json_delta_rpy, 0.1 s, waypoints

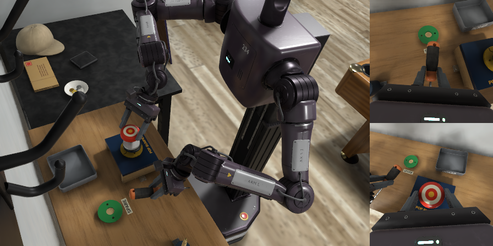R 504 27 161, 49 29 -82, 50 -86 0, 66. L 482 227 78, 52 -9 -85, -16 -99 1, 28. Base. Camera 681 708 1047, -32 -57 -76, -93 36 12

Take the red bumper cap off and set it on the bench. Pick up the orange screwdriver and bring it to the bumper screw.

{"right": {"position": {"x": 6.8, "y": -54.6, "z": -4.4}, "rotation": {"roll": 0.0, "pitch": -0.2, "yaw": -6.8}, "grip": 0.51}, "left": {"position": {"x": 0.4, "y": -7.8, "z": 10.8}, "rotation": {"roll": -2.6, "pitch": -3.3, "yaw": -2.1}, "grip": 0.00}, "base": {"forward": -0.5, "left": 0.6, "turn_left": 0.0}}
